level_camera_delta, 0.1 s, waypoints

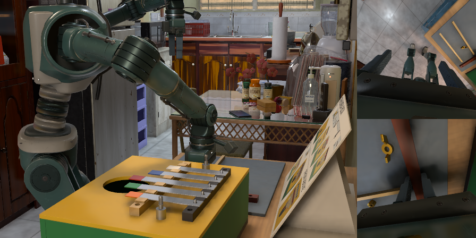R 60 473 1213, 0 100 0, -32 0 -95, 23. L -12 149 1694, 0 100 0, 22 0 -98, 110. Base. Camera 498, 0 22 98, 100 1 0

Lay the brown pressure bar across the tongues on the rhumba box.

R500432494500500500492 B500500500
